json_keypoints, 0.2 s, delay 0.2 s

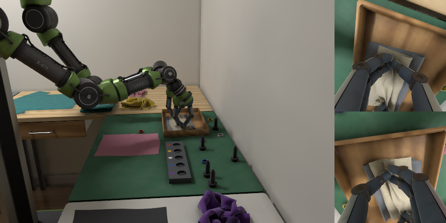R 707 38 33, 0 0 -100, -100 3 0, 0, tips 0 -6 146, 12 6 147, -12 4 147. L 683 187 31, 0 0 -100, 98 20 0, 0, tips 0 5 147, 12 -5 147, -12 -5 148. Base. Camera 589 -1149 509, 4 94 -33, 100 -5 -2
{"right": {"points": [706.6, 38.3, 153.2, 716.9, 38.2, 33.3, 696.9, 38.8, 33.2], "thumb": [0.0, -6.2, 146.3], "index": [11.5, 5.9, 146.7], "middle": [-11.5, 4.2, 147.5]}, "left": {"points": [683.4, 187.1, 151.1, 693.0, 189.0, 31.1, 673.4, 185.0, 31.1], "thumb": [0.0, 5.1, 146.5], "index": [11.5, -5.3, 147.1], "middle": [-11.5, -5.3, 148.1]}, "base": [0.0, 0.0, 0.000]}

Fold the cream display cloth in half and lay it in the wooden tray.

{"right": {"points": [706.5, 37.3, 147.8, 718.8, 36.6, 28.0, 698.8, 37.2, 27.6], "thumb": [0.0, 10.1, 138.1], "index": [11.5, -5.0, 141.5], "middle": [-11.5, -8.9, 141.0]}, "left": {"points": [683.1, 187.4, 147.4, 693.9, 189.4, 27.5, 674.3, 185.4, 27.3], "thumb": [0.0, -11.2, 138.6], "index": [11.5, 5.6, 142.0], "middle": [-11.5, 9.6, 141.2]}, "base": [0.0, 0.1, 0.000]}
